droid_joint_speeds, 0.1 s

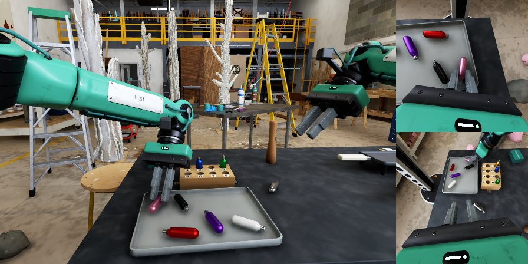R joints 65 64 -53 73 -58 104 -91, 580 -455 170, -18 69 -70, 97 26 1, 23. L joints 86 -20 -119 30 -50 103 -149, 579 -125 23, -55 17 -82, 29 96 0, 16. Torso joints 622. Camera 129 -193 274, 97 -5 -22, -5 -100 0

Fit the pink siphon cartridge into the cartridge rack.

[0.00, 0.00, 0.00, 0.00, 0.00, 0.00, 0.00, 0.79, 0.06, 0.02, 0.03, 0.05, 0.02, 0.02, 0.03, 1.00, 0.001]
